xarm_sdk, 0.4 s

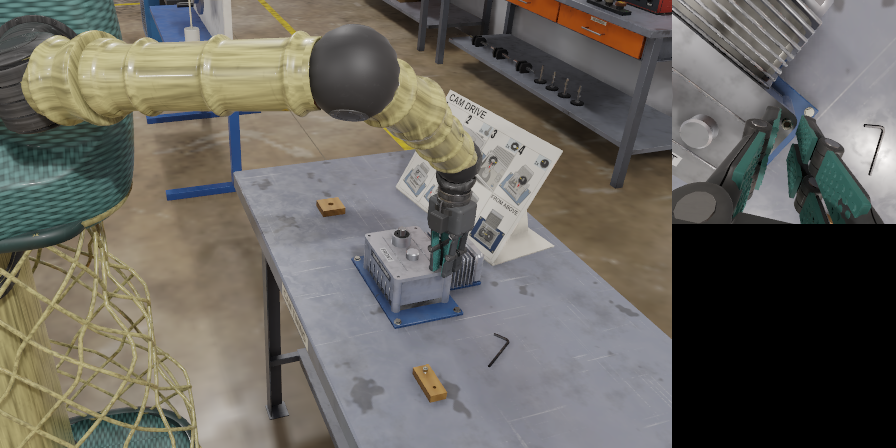R 780 -253 977, 0 -1 -100, 47 -88 1, 19. Base. Camera 260 -1306 1757, 22 83 -52, 97 -25 3
arm.set_servo_cartesian([780.1, -253.4, 976.7, 179.6, 0.0, 28.0])
arm.set_gripper_position(143)
base.move(0.0, 0.0, 0.0)

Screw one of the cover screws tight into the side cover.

arm.set_servo_cartesian([780.2, -251.8, 977.4, 179.6, 0.0, 29.8])
base.move(0.2, 0.0, 0.0)
